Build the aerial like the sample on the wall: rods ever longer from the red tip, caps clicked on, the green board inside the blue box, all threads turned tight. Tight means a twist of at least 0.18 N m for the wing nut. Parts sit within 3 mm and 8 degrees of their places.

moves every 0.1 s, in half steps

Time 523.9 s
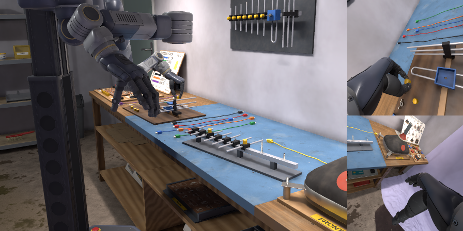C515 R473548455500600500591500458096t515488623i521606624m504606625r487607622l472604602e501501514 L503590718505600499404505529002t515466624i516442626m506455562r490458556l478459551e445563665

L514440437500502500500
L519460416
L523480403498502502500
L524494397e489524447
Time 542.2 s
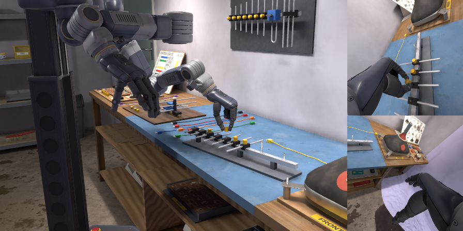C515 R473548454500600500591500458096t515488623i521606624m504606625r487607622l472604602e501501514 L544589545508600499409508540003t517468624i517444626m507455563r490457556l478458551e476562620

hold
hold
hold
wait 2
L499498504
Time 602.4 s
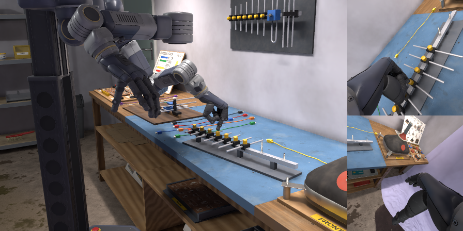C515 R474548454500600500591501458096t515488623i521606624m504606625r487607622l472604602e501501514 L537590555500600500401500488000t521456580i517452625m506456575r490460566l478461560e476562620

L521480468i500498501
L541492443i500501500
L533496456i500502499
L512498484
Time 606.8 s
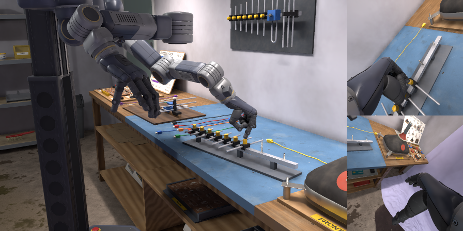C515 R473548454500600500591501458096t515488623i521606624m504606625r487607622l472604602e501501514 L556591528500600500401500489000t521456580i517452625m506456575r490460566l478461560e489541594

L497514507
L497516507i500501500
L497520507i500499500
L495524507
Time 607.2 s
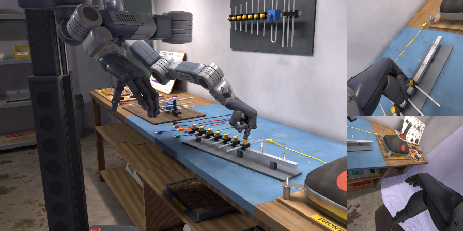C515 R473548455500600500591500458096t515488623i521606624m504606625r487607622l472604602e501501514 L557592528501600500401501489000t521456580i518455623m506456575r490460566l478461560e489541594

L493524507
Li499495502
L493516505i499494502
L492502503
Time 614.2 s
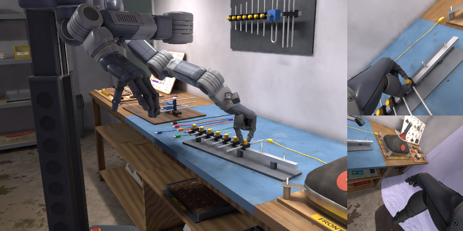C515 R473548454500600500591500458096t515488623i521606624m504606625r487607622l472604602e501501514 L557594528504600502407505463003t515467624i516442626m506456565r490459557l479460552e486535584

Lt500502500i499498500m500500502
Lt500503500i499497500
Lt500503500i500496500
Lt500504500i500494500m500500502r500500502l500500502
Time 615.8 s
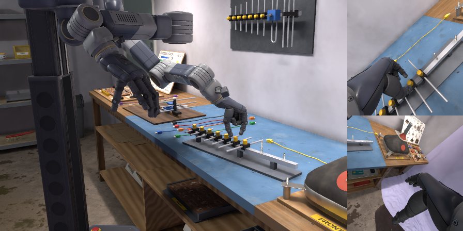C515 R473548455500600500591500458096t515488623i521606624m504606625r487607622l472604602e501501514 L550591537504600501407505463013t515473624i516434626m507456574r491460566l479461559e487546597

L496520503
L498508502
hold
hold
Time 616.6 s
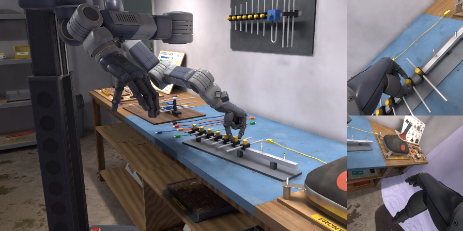C515 R473548454500600500591500458096t515488623i521606624m504606625r487607622l472604602e501501514 L550594537504600502407505463006t515469624i515439626m507457574r491460566l479461559e486546597

Lt500495500i501507500
Lt500498500
Lt501496499i501506498
Lt501492497i501509496m500500497r499500498l500500498
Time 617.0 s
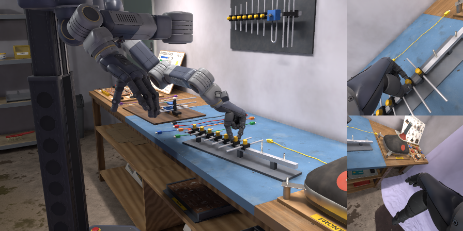C515 R473548455500600500591500458096t515488623i521606624m504606625r487607622l472604602e501501514 L550594537504600502407505463003t515468625i516442626m507457574r491460566l479461559e486546597

Lt501488496i502512495r500500497l501500497
L498496502m500500497
L498492502t501488497i502513496m500500497r500500497l501499497
L498490500m500500497r500500497
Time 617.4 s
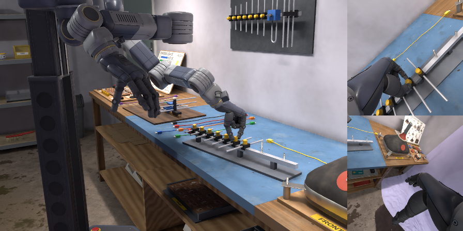C515 R473548454500600500591501458096t515488623i521606624m504606625r487607622l472604602e501501514 L550594537504600502407504463003t515467624i516442626m507456570r490460562l479460555e486546597

Lm500500497l500500498
Lt501488496m500500497r500500497l500500498
hold
Li502512496m500500498l500500498
Lt500495498i501506498m500500499l500500499
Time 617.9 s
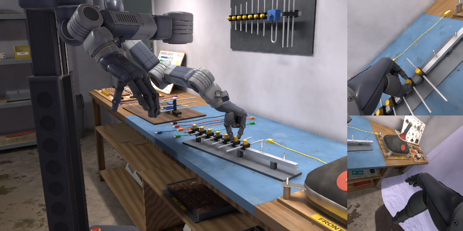C515 R473548455500600500591501458096t515488623i521606624m504606625r487607622l472604602e501501513 L550594537504600502407504463003t515467624i516442626m507456566r491460559l479460553e486546597

Lt500501500i500499500m500500501r500500501l500500501
Lt500502500i500498500
Lt500503500i500497500
Lt500504500i499496500
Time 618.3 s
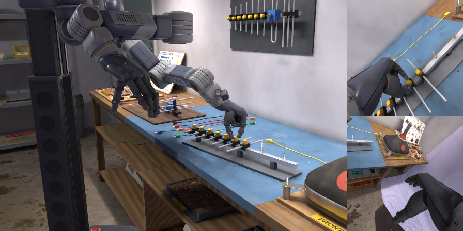C515 R473548454500600500591500458096t515488623i521606624m504606625r487607622l472604602e501501513 L550593536505600502407505464006t515469624i516440626m507456567r491460560l479460554e486546597

Lt500506500i499492499m500500502r500500502l500500502
Lt500503500i499494499m500501503r500499503l500500503
Lt500501500m499500505r500500504l500500503
Li500499500m499500504r499499503
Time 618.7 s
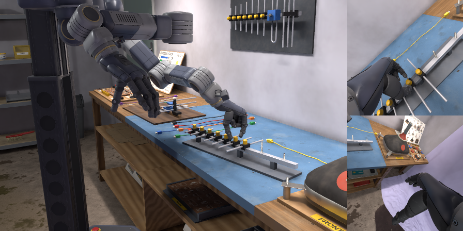C515 R473548454500600500591500458096t515488623i521606624m504606625r487607622l472604602e501501514 L550593537504600502407505463013t515474624i515433625m507457571r491459563l478460556e486546597

Lr499500502l500500502
L497488505i500501500m500500502r500500502
L495470507
L485470521
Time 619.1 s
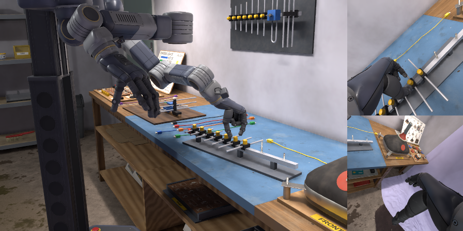C515 R473548454500600500591500458096t515488623i521606624m504606625r487607622l472604602e501501514 L550590537504600502407505463013t515473624i515433625m506457574r490459565l478460558e487546597

L468484542l501501501
L465504548
L475516534
L487522518
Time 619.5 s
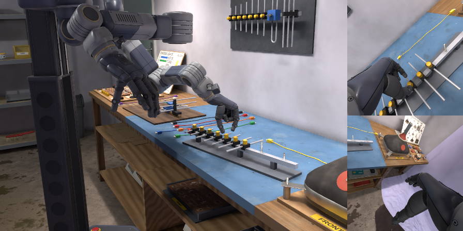C515 R473548455500600500591500458096t515488623i521606624m504606625r487607622l472604602e501501514 L544590545504600501407505463013t515473624i515433625m506457574r490460566l479461559e484553605

L495526507
L498520502
hold
hold
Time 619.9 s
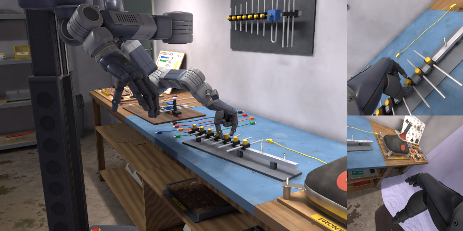C515 R473548454500600500591501458096t515488623i521606624m504606625r487607622l472604602e501501514 L543594545504600502407505463013t515473624i515433625m506457574r490460566l479461559e483554606

Lt500499500
Lt500495500i500505500
hold
Lt500495500i500505500
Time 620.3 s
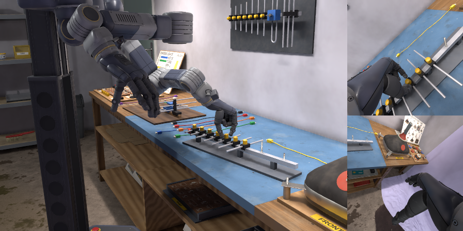C515 R473548455500600500591500458096t515488623i521606624m504606625r487607622l472604602e501501514 L543594546504600502407505463008t515470624i515437625m506457574r490460566l479461559e483554606

Lt500496500i501505500
Lt500496500i501505500
Lt500501500i501505500
Lt500497499i500503499
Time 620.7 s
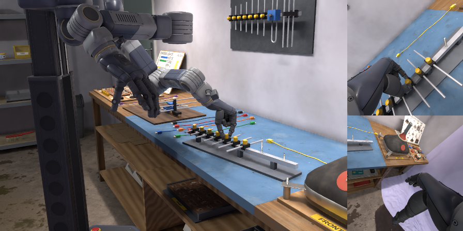C515 R473548455500600500591500458096t515488623i521606624m504606625r487607622l472604602e501501514 L543594546504600502407505463004t515468625i516441626m506457574r490460566l479461559e483554606

Lt501492497i501507497m500500498r500500499l500500499
Lt501487496i501510496m500500497r500500497l500500497
Lm500500497
L498496502m500500497r500500497l501500497
L498492502i502510497m500500497r500500497l501499498
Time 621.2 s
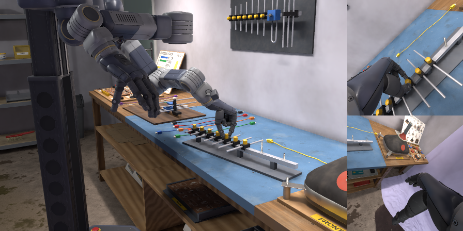C515 R473548454500600500591500458096t515488623i521606624m504606625r487607622l472604602e501501514 L543594546504600502407505463002t515466624i516441625m506456571r490460563l479461556e483554606

L498490502m500500497l501499498
Lm500500497r500500497l500500498
hold
Lm500500497r499500497l500500498
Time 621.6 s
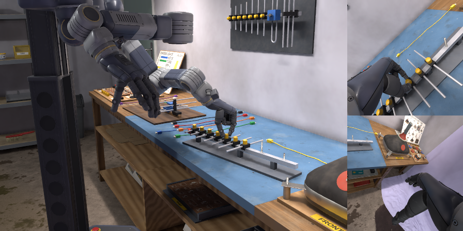C515 R473548454500600500591501458096t515488623i521606624m504606625r487607622l472604602e501501514 L543594546504600502407504463003t515467624i516441625m506456567r491460559l479461554e483554606

Lt501489497
Lt500495499i500505499m500500499r500500499
Lt500501500i500499500m500500502r501500501l500500501
Lt500502500i500498500m500500502
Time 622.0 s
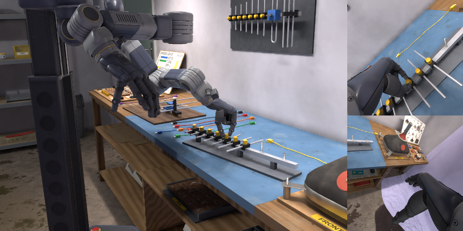C515 R473548454500600500591500458096t515488623i521606624m504606625r487607622l472604602e501501513 L543593545504600502407505463004t515467624i516441626m506456566r491460558l479460553e483554606

Lt500503500i500497500
Lt500504500i500496500
Lt500504500i499495500m500500502r499500502l500500502
Lm500500505l500501504
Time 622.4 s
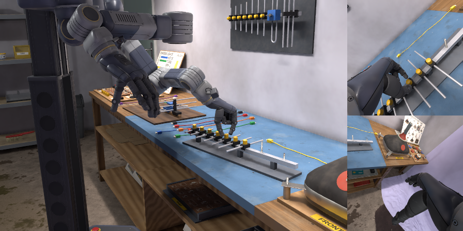C515 R473548454500600500591500458096t515488623i521606624m504606625r487607622l472604602e501501514 L543593546504600502407505463010t515471624i516437626m506456568r491460559l479460554e483554606

Li499497500m500500505r499499504
Lm500501503r500500504l500500504
Lm500500502r500500504l501500502
L498488502m500500502r500500502l501500502
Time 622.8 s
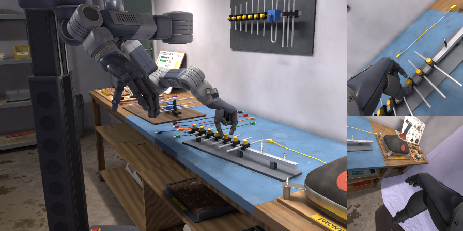C515 R473548455500600500591500458096t515488623i521606624m504606625r487607622l472604602e501501514 L543593546504600502407505463012t515472624i515434626m507457573r490460564l478461559e483554606

L497472507r500500502
L485470521
L468484542e488520538
L465502546
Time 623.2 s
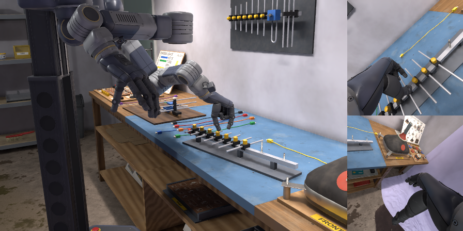C515 R473548454500600501591501458096t515488623i521606624m504606625r487607622l472604602e501501514 L540589550504600502407505463012t515473624i515433626m507457574r490460566l479461560e482556610

L475516534
L487524518
L495526505
L498520502
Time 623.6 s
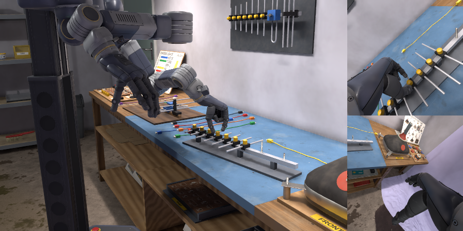C515 R473548455500600500591500458096t515488623i521606624m504606625r487607622l472604602e501501514 L537593554504600502407505463012t515473624i515433626m507457574r490460566l479461560e478560615

hold
hold
Lt500499500i500502500
Lt500495500i500506500
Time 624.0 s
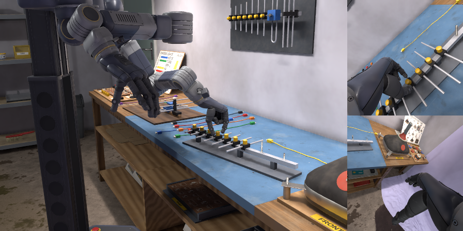C515 R473548455500600500591500458096t515488623i521606624m504606625r487607622l472604602e501501514 L537594554504600502407505463011t515472624i515434626m507457574r490460566l479461560e478560615

hold
Lt500495500i500506500
Lt500496500i501506500
Lt500501500i501506500
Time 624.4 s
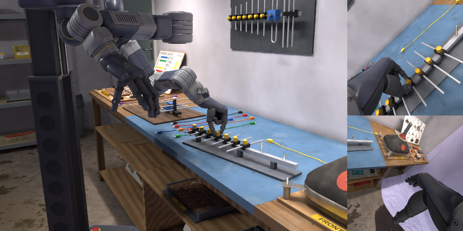C515 R473548454500600500591500458096t515488623i521606624m504606625r487607622l472604602e501501514 L537594554504600502407505463004t515468625i516441626m507457574r490460566l479461560e478560615

Lt500498499i500503499
Lt501493498i501506497m500500499r500500499l500500499
Lt501488497i501510496m500500497r500500497l500500497
Lt501487496i502511496
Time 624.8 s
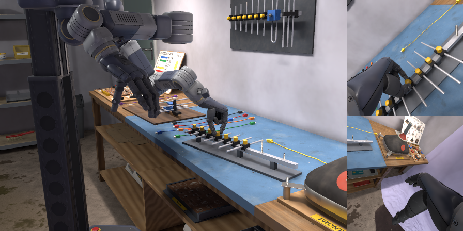C515 R473548454500600500591500458096t515488623i521606624m504606625r487607622l472604602e501501514 L537594554504600502407505463003t515467624i516442625m507456572r490460564l479461558e478560615

Lm500500497r500500497l501500497
L498496502i502511496m500500497r500500497l501499497
L498492502m500500497
L498490500i502512496m500500497r500500497l500500498
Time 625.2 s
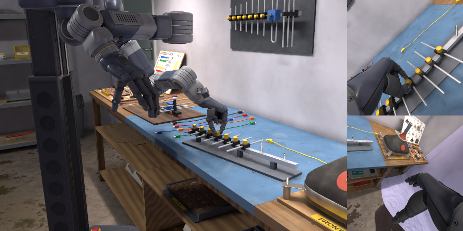C515 R473548454500600500591501458096t515488623i521606624m504606625r487607622l472604602e501501514 L537594554504600502407504463002t515467624i516442625m507456569r490460561l479460555e478560615

Lm500500497r500500497l500500498
hold
Lm500500497r500499498l500499498
Lt502489497i502511496
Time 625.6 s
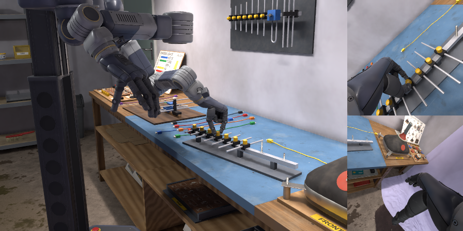C515 R473548455500600500591500458096t515488623i521606624m504606625r487607622l472604602e501501513 L537594554504600502407504463003t515467624i516442626m507456565r491460558l479460552e478560615

Lt501495499i501505499m500500499
L498494502t500501500i499500500m500500502r500501501l500501501
Lt500502500i500499500m500500502
Lt500503500i500497500
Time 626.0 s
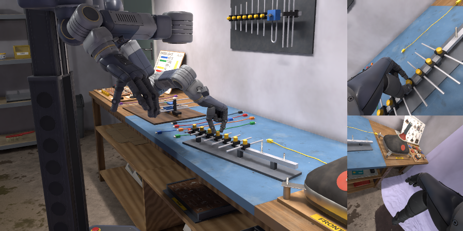C515 R473548454500600500591500458096t515488623i521606624m504606625r487607622l472604602e501501513 L537593554505600502407505463005t515469624i516441626m507456567r491460558l479460553e478560615

Lt500504500i500496500
Lt500504500i499493500m500500502r500500502l501500502
Lt500502500m500499503l500500502
Lm499499504r500500505l500499504
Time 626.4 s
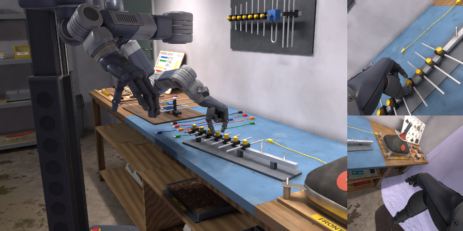C515 R473548454500600500591500458096t515488623i521606624m504606625r487607622l472604602e501501514 L537593554504600502407505463012t515472624i516434626m507456569r491460560l479461555e478560615

Ll500500503
Lm500500502r499499503l500500503
L496488503m500500502r499500502
L495470505l500500502
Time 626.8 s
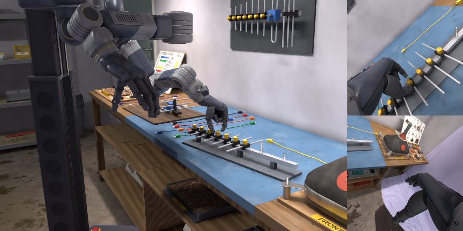C515 R473548454500600500591500458096t515488623i521606624m504606625r487607622l472604602e501501514 L536592554504600502407505463013t515472624i515433626m506456572r490460565l478460558e478560615

L485470521m500500502r500500502
L470484541
L465504546
L475514534m500501501
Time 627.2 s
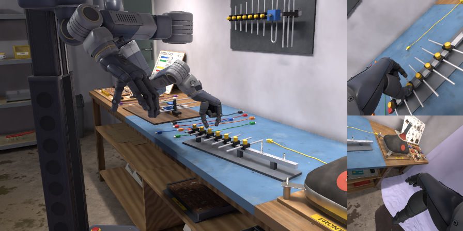C515 R473548455500600500591500458096t515488623i521606624m504606625r487607622l472604602e501501514 L531590562504600501407505463013t515472624i515433626m506456573r490460566l478460559e474563619

L487522518
L495526507
L498520502
L498508502
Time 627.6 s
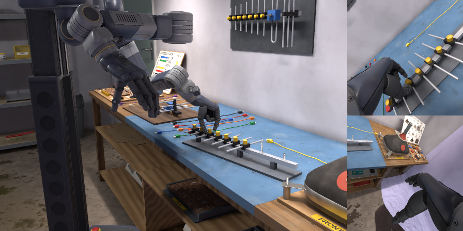C515 R473548454500600500591500458096t515488623i521606624m504606625r487607622l472604602e501501514 L530594563504600502407504463012t515472624i515433626m506457574r490460566l478460559e471565622

hold
hold
Lt500495500i500507499
hold
Lt500495500i500506500
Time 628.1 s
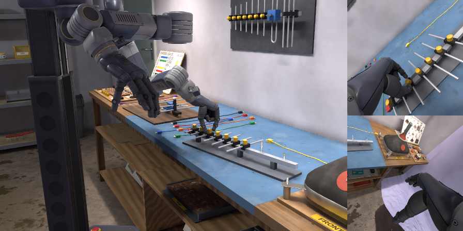C515 R473548455500600500591500458096t515488623i521606624m504606625r487607622l472604602e501501514 L530594563504600502407505463006t515469624i515438625m506457574r490460566l478460559e471565622

Lt500496500i500504500
Lt500501500i500504500
Lt500499500i500502500
L498500502t501494498i501505498m500500499r500500499
Lt501489497i501509497m500500497r500500497l501500498
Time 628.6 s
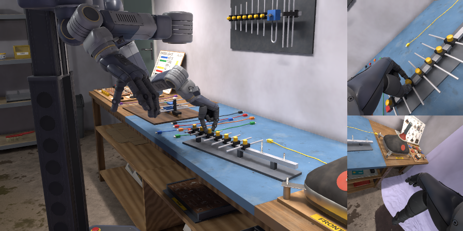C515 R473548455500600500591500458096t515488623i521606624m504606625r487607622l472604602e501501514 L530594563504600502407505463004t515468625i516441626m506457574r490460566l478460559e471565622

Lt502487496i502511496
L498494500m500500497r500500497l501500497
L498492500m500500497r500500497
L500492502t501489497i502511496m500500497r500500497l501500498
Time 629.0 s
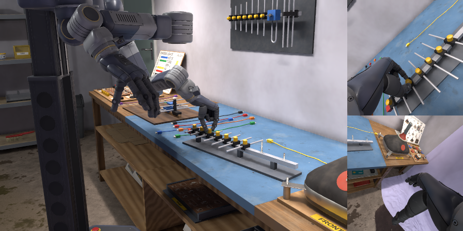C515 R473548455500600500591500458096t515488623i521606624m504606625r487607622l472604602e501501514 L530594563504600502407504463002t515466624i516441625m507456570r490460562l479460556e471565621

Lm500500497r500500497l500500498
hold
L498494500m500500497r500499497l500500498
Lt501491498i501507498m500500498r500500498
Lt500498499i500502499m500500501r500500501l501500500
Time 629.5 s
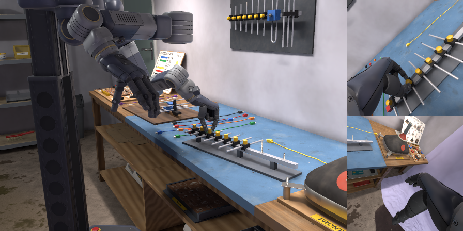C515 R473548455500600500591500458096t515488623i521606624m504606625r487607622l472604602e501501514 L530594563504600502407504463003t515467624i516442625m507456566r490460558l479460553e471565621

Lt500501500i500499500l500500501
Lt500502500i500498500
Lt500503500i500497500
Lt500505500i499495500l500500501
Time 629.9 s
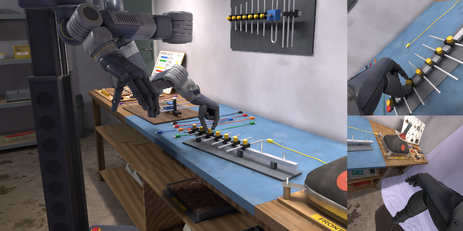C515 R473548454500600500591500458096t515488623i521606624m504606625r487607622l472604602e501501514 L530593563505600502407505463006t515469625i516440625m507456568r490460560l478460554e471565621

Li499495500m500500502r500500502l500500502
Li499496500
Lm500499503r500500502
Lt501500500m500500502r500500502l500500502
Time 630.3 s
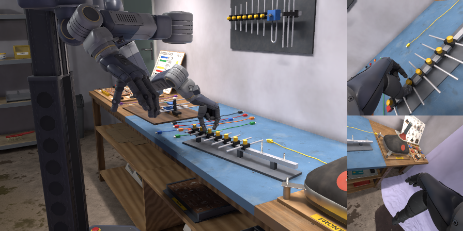C515 R473548455500600500591500458096t515488623i521606624m504606625r487607622l472604602e501501514 L530593563504600502407505463013t514473624i515434625m507456571r490460562l478460556e471565621

L498496502m500500502r500500502
L497480505m499500502r500500502
L492466511m499500502r500500502l501500501e509496505
L476476530l501500501e489508520
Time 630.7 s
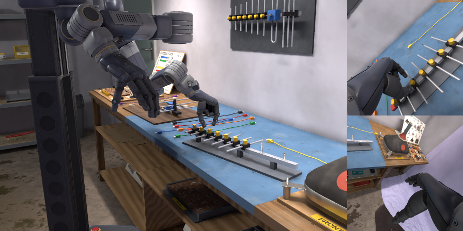C515 R473548454500600500591501458096t515488623i521606624m504606625r487607622l472604602e501501514 L529589565505600502407505464013t515473624i515434625m506456573r490460565l478460558e472565622

L465494546m500500502r500499502
L468510542l500500501
L480520526
L492526511
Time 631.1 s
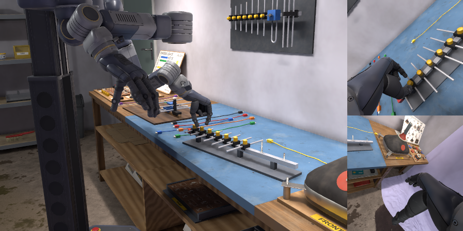C515 R473548455500600500591500458096t515488623i521606624m504606625r487607622l472604602e501501514 L523592572504600501407505463013t515473624i515434625m506456574r490459566l479460559e463569627

L499524504
L498514502
hold
hold
Lt500499500
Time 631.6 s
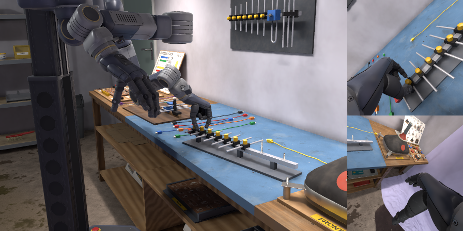C515 R473548455500600500591500458096t515488623i521606624m504606625r487607622l472604602e501501514 L524594572504600502407505463013t515473624i515434625m506456574r490459566l479460559e461569628

Lt500494500i500505500
hold
Li500505500
Lt500495500i501505500
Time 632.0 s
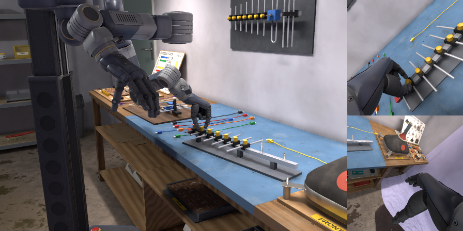C515 R473548455500600500591500458096t515488623i521606624m504606625r487607622l472604602e501501514 L523594572504600502407505463005t515468625i515439625m506456574r490459566l479460559e461569628

Lt499500500i501505500
Li501505500
Lt500495498i500504498m500500499r500500499
L498500500t501489497i501507497m500500497r500500497l500500498
Lt502486496i502510496
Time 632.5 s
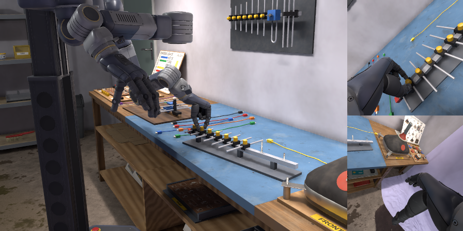C515 R473548455500600500591500458096t515488623i521606624m504606625r487607622l472604602e501501514 L524594572504600502407505463003t515467624i516441625m506456573r490459565l478460559e461569628

Lm500500497r500500497l501500497
L498496502m500500497r500500497
L500492502m500500497l501499498
L500492500m500500497r500500497l500500498
